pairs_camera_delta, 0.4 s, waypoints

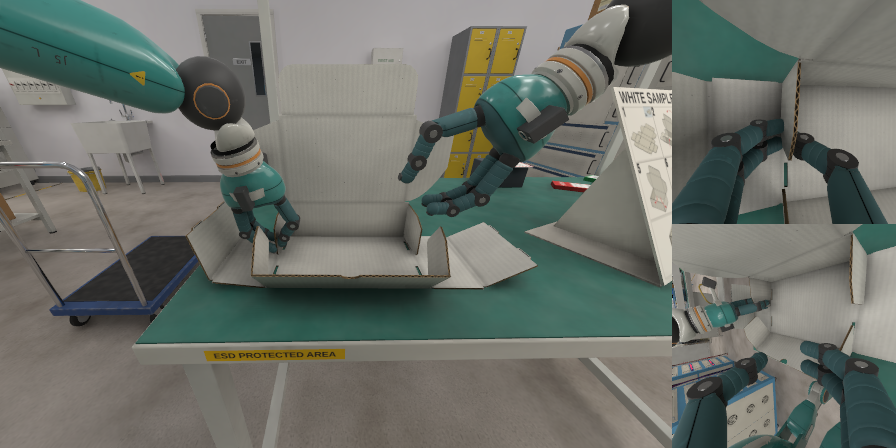R 110 -46 307, -72 58 39, 70 61 38, 36, tips 0 -27 146, 12 26 147, -12 26 147. L -102 28 428, 15 73 67, 99 -10 -12, 0, tips 0 7 145, 12 -6 144, -12 -7 146. Base. Head 0 26. Camera 240, 0 -90 -43

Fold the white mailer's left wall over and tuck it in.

R: position x=+2 y=+2 z=+4 rotation rx=-0.2 ry=+0.0 rz=+0.0 grip=-1 thumb thumb_x=+0 thumb_y=+0 thumb_z=+0 index index_x=+0 index_y=-1 index_z=+0 middle middle_x=+0 middle_y=+0 middle_z=+0 | L: position x=-2 y=+10 z=+4 rotation rx=-1.1 ry=-0.1 rz=+0.2 thumb thumb_x=+0 thumb_y=-30 thumb_z=-20 index index_x=+0 index_y=+22 index_z=-11 middle middle_x=+0 middle_y=+25 middle_z=-15 | base forward=+0 left=+0 turn_left=+0.0
